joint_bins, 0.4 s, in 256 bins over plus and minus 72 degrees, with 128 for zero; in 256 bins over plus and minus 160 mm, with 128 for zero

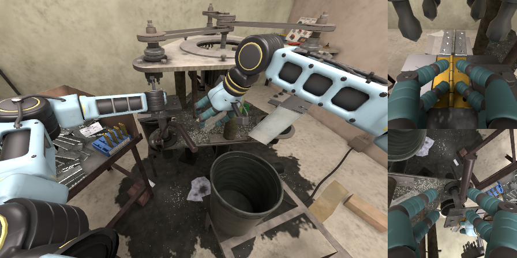R joints 109 -3 -87 66 110 -73 -70, 473 179 298, 9 44 -89, -78 58 21, 39, tips 19 -28 131, 19 28 131, -19 28 131, -19 -28 131. L joints 108 71 -117 100 -153 66 2, 611 509 215, 67 60 -44, 67 -75 0, 8, tips 18 12 131, 19 -12 131, -19 -12 131, -19 13 131. Torso joints 516. Base. Head 29 40. Camera 128 43 571, 67 36 -65, 48 -88 0

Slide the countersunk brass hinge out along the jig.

128 128 128 128 128 128 128 91 128 128 128 128 128 128 128 128 128 128 128 128 128 128 128 128 128 128 128 0 128 122 128 128 134 128 128 133 128 128 124 128 128 128 128 128 128 128
